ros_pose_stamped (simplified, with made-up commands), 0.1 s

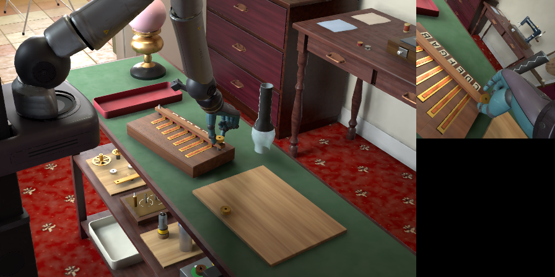R 547 23 84, -1 0 -100, 93 36 0, 19, tips 14 22 125, 15 69 126, 6 43 74, -10 40 66, -21 39 59. Base. Camera -311 -1161 940, 49 71 -51, 83 -56 2
pose: {position: {x: 0.5470, y: 0.0232, z: 0.0842}, orientation: {x: -0.566, y: -0.824, z: 0.001, w: 0.003}}
gripper: {position: 0.0191}
thumb: {thumb_x: 0.0137, thumb_y: 0.0221, thumb_z: 0.1248}
index: {index_x: 0.0153, index_y: 0.0691, index_z: 0.1257}
middle: {middle_x: 0.0062, middle_y: 0.0435, middle_z: 0.0738}
ring: {ring_x: -0.0096, ring_y: 0.0398, ring_z: 0.0659}
little: {little_x: -0.0211, little_y: 0.0391, little_z: 0.0594}
base: {forward: 0.0000, left: 0.0000, turn_left: 0.000}

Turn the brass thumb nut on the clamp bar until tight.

pose: {position: {x: 0.5281, y: 0.0188, z: 0.0836}, orientation: {x: -0.567, y: -0.824, z: 0.001, w: 0.002}}
gripper: {position: 0.0155}
thumb: {thumb_x: 0.0153, thumb_y: 0.0253, thumb_z: 0.1240}
index: {index_x: 0.0149, index_y: 0.0683, index_z: 0.1251}
middle: {middle_x: 0.0061, middle_y: 0.0435, middle_z: 0.0739}
ring: {ring_x: -0.0097, ring_y: 0.0398, ring_z: 0.0658}
little: {little_x: -0.0209, little_y: 0.0390, little_z: 0.0595}
base: {forward: 0.0000, left: 0.0002, turn_left: 0.000}
